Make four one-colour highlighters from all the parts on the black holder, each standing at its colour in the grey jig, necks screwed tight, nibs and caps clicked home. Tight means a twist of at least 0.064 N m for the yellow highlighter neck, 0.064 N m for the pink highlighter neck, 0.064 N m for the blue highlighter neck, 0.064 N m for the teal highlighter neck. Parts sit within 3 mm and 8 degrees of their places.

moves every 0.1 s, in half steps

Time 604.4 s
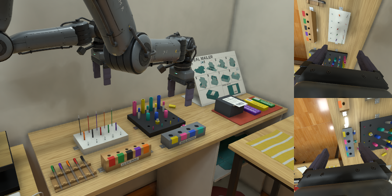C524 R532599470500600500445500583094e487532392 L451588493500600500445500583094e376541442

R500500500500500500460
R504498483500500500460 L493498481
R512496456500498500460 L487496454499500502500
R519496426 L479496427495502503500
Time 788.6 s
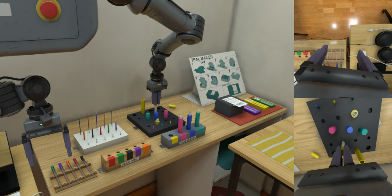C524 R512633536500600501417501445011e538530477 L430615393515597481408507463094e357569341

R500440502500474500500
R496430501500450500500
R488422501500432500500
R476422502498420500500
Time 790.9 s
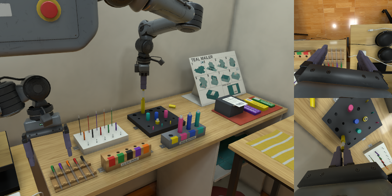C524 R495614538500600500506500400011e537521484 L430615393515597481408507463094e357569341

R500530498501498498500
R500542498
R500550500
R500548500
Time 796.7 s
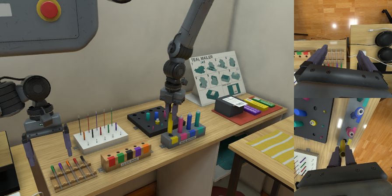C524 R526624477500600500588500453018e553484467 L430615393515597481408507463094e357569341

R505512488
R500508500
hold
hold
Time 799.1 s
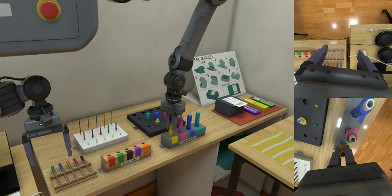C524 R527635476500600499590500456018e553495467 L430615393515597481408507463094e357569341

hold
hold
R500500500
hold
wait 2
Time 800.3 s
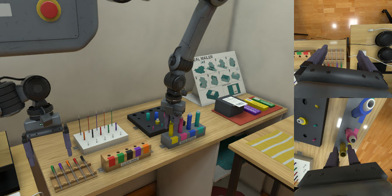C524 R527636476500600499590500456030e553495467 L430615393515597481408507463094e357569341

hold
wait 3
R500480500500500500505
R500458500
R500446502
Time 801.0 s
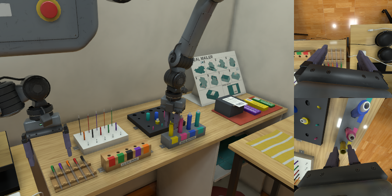C524 R527631476500600499590500456030e553491467 L430615393515597481408507463094e357569341

R497448507
R486478536
R473514568
R463536589
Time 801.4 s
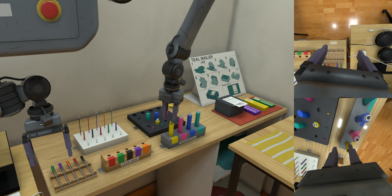C524 R524626483500600499590500456035e553489468 L430615393515597481408507463094e357569341

R462542593
R464544593502500500500
R465542588
R471536569
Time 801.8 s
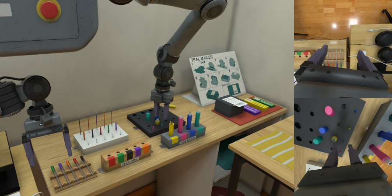C524 R517635501500600500590500456035e550508471 L430615393515597481408507463094e357569341

R480528546
R493514522
R499504506
hold
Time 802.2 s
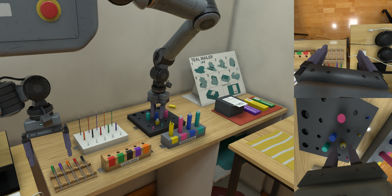C524 R513640510500600500590500456035e548515472 L430615393515597481408507463094e357569341

hold
R502516500
R502532501500502500500
R500538500
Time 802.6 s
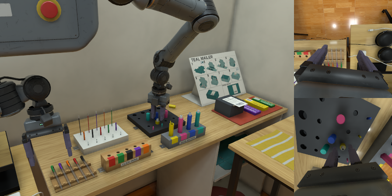C524 R514642510500600500590500456035e547518472 L430615394515597481408507463094e357569341

R500534500
R500524500
R500512500
hold
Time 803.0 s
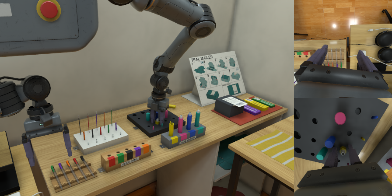C524 R514648510500600500589500455035e545523472 L430615393515597481408507463094e357569341

hold
R500500500500500500477
hold
hold
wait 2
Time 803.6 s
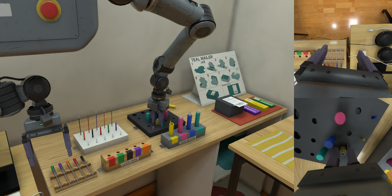C524 R514649510500600500589500455027e545523472 L430615393515597481408507463094e357569341

hold
hold
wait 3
R500488500
R501476496500494500500
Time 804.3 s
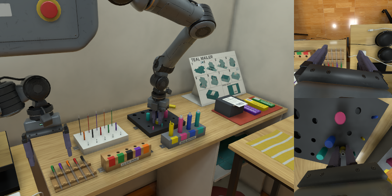C524 R513648510500600500589500455020e545522472 L430615393515597481408507463094e357569341

R509464479500470500500
R518456457500444500500
R526450436500424500500
R530448425500412500500
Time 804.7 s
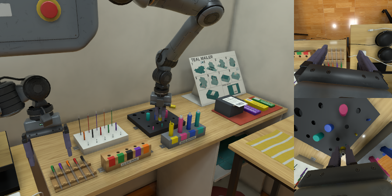C524 R516640504500600500599500484020e550509470 L430615393515597481408507463094e357569341

R531446421500408500500
R531444421500408500500
R529448421498408500500
R526458428498410500500
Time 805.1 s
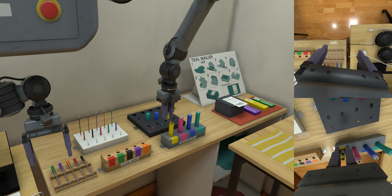C524 R524626484501600500581499559020e553489468 L430615393515597481408507463094e357569341

R520480446500420500500
R514504466500434500500
R507514484498462500500
R501514496
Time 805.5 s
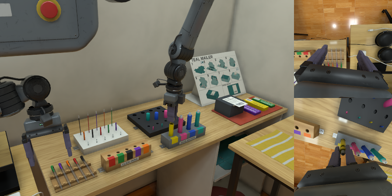C524 R527625476500600500545500589020e553484468 L430615393515597481408507463094e357569341

R500508500500498500500
hold
hold
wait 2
R500502500
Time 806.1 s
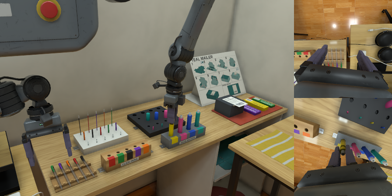C524 R527626476500600500544500590020e553485468 L430615393515597481408507463094e357569341

R500506500
R500508500
R500510500
hold
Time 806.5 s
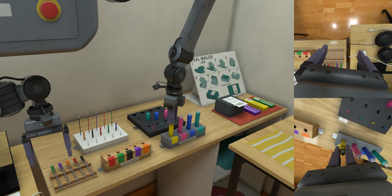C524 R527628476500600500544500590020e553487468 L430615393515597481408507463094e357569341

hold
hold
hold
hold
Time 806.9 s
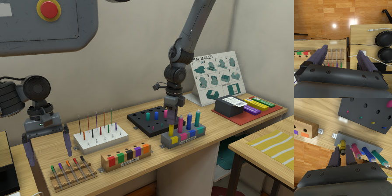C524 R527628476500600500544500590020e553487468 L430615393515597481408507463094e357569341

hold
R500500500
hold
hold
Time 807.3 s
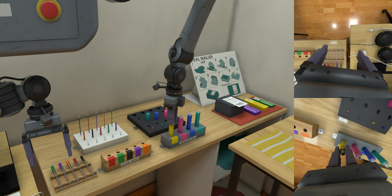C524 R527628476500600500544500590020e553487468 L430615393515597481408507463094e357569341

R500500500500546500500
R500500500500592500500
R500500500500608500500
R500500500500610500500
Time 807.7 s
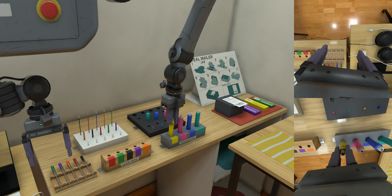C524 R527628476500600500585500553020e553487468 L430615393515597481408507463094e357569341

R500500500500608500500
R500500500500608500500
R500500500500610500500
R500500500500610500500
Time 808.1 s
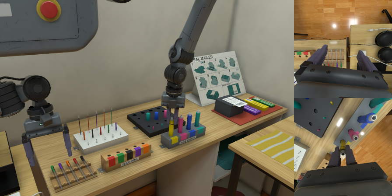C524 R527628476500600500599500483020e553487467 L430615393515597481408507463094e357569341

R500500500500608500500
R500500500500608500500
R500500500500608500500
R500500500500610500500
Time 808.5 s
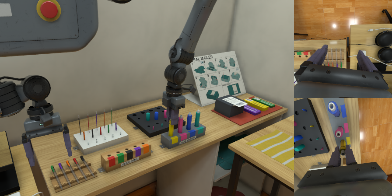C524 R527628476500600500554500416020e553487467 L430615393515597481408507463094e357569341

R500500500500610500500
R500500500500608500500
R500500500500608500500
R500500500500610500500
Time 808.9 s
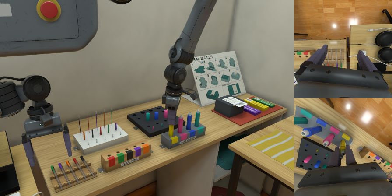C524 R527628475500600500464500407020e554487467 L430615393515597481408507463094e357569341

R500500500500610500500
R500500500500608500500
R500500500500608500500
R500500500500610500500
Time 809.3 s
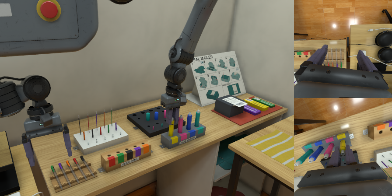C524 R527628475500600500411500454020e554488466 L430615393515597481408507463094e357569341

R500500500500610500500
R500500500500610500500
R500500500500608500500
R500500500500602500510
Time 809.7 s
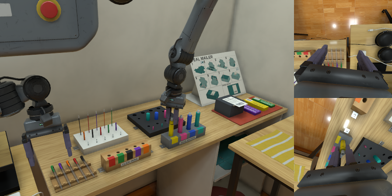C524 R527628475500600500410500544020e554488466 L430615393515597481408507463094e357569341

R500500500500564500500
R500500500500522500500
hold
hold
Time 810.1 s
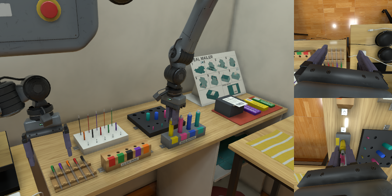C524 R527628475500600500427500568028e554488466 L430615393515597481408507463094e357569341

hold
R500500500500492500500
R500500500500454500500
R500500500500412500500
